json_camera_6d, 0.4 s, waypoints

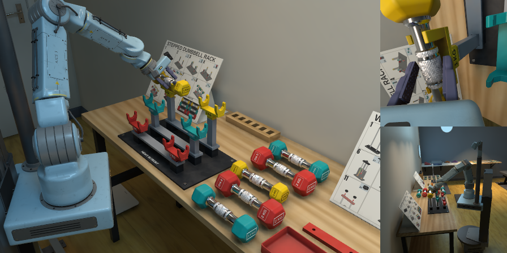R -93 -164 1437, 66 64 40, -64 75 -15, 41. Base. Camera 745, -2 -88 -47
{"arm": {"position": [-0.093, -0.164, 1.437], "rotation": [0.401, 0.159, -0.902, -0.639, 0.754, -0.151], "gripper": 0.041}, "base": [0.000, 0.000, 0.000]}

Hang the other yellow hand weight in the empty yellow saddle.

{"arm": {"position": [-0.098, -0.168, 1.434], "rotation": [0.401, 0.159, -0.902, -0.638, 0.755, -0.150], "gripper": 0.041}, "base": [0.000, 0.000, 0.000]}
